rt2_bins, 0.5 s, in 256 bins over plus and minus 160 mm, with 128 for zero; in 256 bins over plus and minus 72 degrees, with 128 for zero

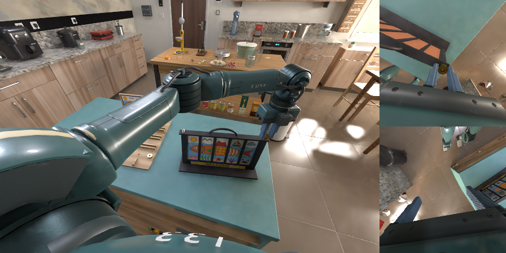R 320 -240 418, 0 0 -100, 0 100 0, 110. L 578 40 217, 0 1 -100, 65 -76 0, 23. Base. Head 34 40. Camera 100 48 585, 63 43 -64, 56 -83 0

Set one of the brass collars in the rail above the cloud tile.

0 128 128 128 128 128 128 0 128 128 122 128 128 128 254 128 128 128 128 128
